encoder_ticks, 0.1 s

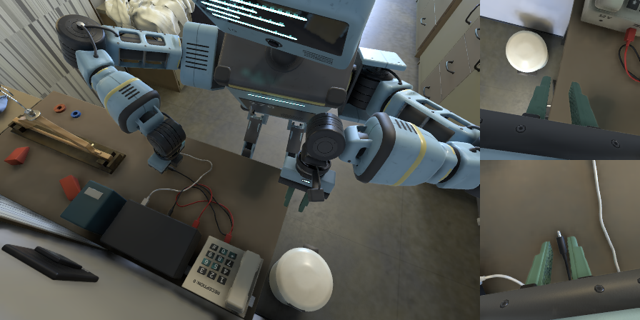R joints -18 133 48 128 -80 86 -8, 403 -295 37, -7 -34 -94, -98 21 0, 22. L joints 143 37 -88 126 -90 90 -97, 455 119 133, 33 -3 -94, -9 -100 0, 27. Torso joints 285. Base. Camera 675 51 669, -49 -16 -86, -30 95 -1
1845,3564,2599,3504,1140,3025,1957,22,3671,2473,1049,3476,1026,3074,946,27,285,0,0,2048

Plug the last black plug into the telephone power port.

1826,3574,2590,3511,1117,3008,1965,22,3671,2473,1049,3476,1026,3074,946,27,285,0,0,2048
